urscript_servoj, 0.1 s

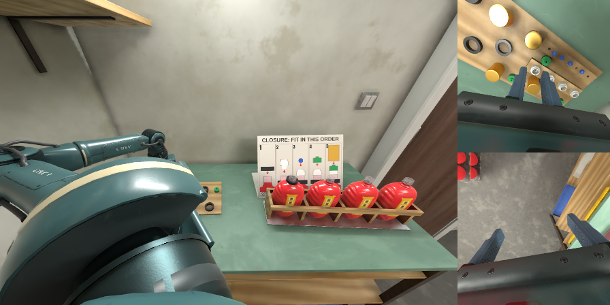R joints -24 124 35 115 -59 84 -139, 377 -299 343, 0 0 -100, 0 100 0, 110. L joints 92 129 -104 104 -94 78 -126, 128 620 132, 0 -1 -100, -98 20 0, 25. Torso joints 439. Base. Head 56 32. Camera 79 74 588, 47 70 -54, 83 -56 0
servoj([-0.4120, 2.1636, 0.6186, 2.0080, -1.0297, 1.4578, -2.4338]) # right
rq_move(0) # right
servoj([1.5973, 2.2539, -1.8137, 1.8150, -1.6331, 1.3598, -2.2012]) # left
rq_move(197) # left
set_torso([0.439])
set_base([0.000, 0.000, 0.0000])
set_head([0.9767, 0.5664])

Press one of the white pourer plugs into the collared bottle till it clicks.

servoj([-0.4083, 2.1661, 0.6215, 2.0036, -1.0245, 1.4633, -2.4355]) # right
servoj([1.5909, 2.2882, -1.8492, 1.6821, -1.6112, 1.3124, -2.3637]) # left
set_torso([0.436])
